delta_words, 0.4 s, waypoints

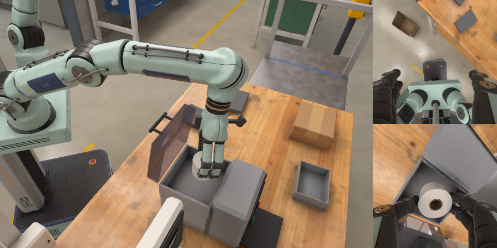R 71 597 474, -10 98 -17, 10 -16 -98, 63, tips 0 -46 176, 15 41 178, -15 40 178. L -266 339 1049, 0 100 0, 31 0 -95, 152, tips 0 92 177, 15 -91 178, -15 -91 178. Camera 805, 2 69 72, 100 -3 0

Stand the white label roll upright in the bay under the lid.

R left 2 down 6 near 2 cw 1 close 14t500515497i500488498m500488498 L right 0
